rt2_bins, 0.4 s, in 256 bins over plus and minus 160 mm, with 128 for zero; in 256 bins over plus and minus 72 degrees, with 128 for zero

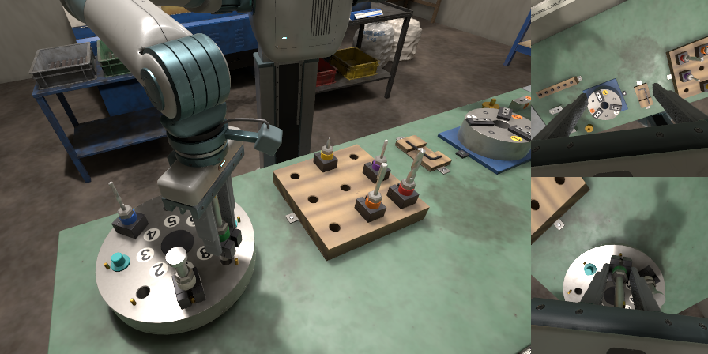R 737 -316 97, 0 0 -100, 85 -53 0, 40. L 638 348 315, 0 0 -100, 0 -100 0, 128. Camera 1037 -289 481, -73 12 -67, 19 98 -3

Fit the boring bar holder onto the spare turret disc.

0 128 128 110 128 128 128 196 128 128 128 128 128 128 0
